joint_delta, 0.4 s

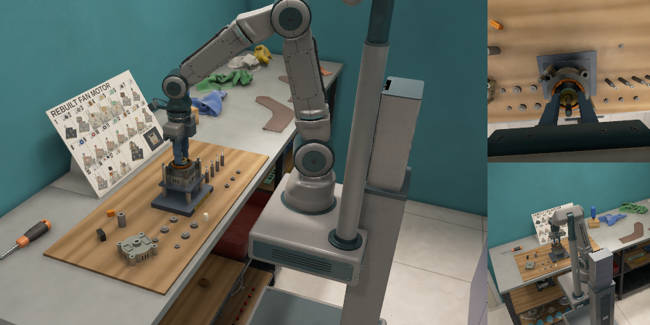R joints -15 8 0 122 0 51 16, 427 96 155, -1 0 -100, -2 -100 0, 29. Torso joints 453. Base. Camera -165 1176 827, 30 -82 -49, -93 -36 2

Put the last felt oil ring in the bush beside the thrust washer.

R500500500500500500500515 B500500500
